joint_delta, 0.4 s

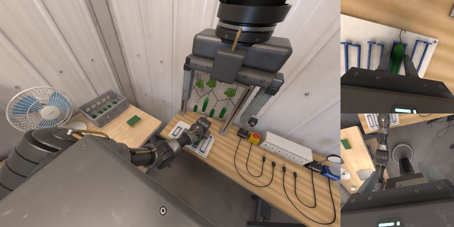R joints 154 -3 -98 102 -56 59 -150, 312 55 621, 0 0 -100, 0 -100 0, 110. L joints 30 -9 -20 59 9 -78 10, 620 85 30, 22 -1 -98, -5 -100 0, 37. Torso joints 928. Base. Camera 119 41 782, 57 35 -74, 52 -85 0

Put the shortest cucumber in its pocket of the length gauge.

R500500501500500500501500 L476515472554515510506500 B500500500
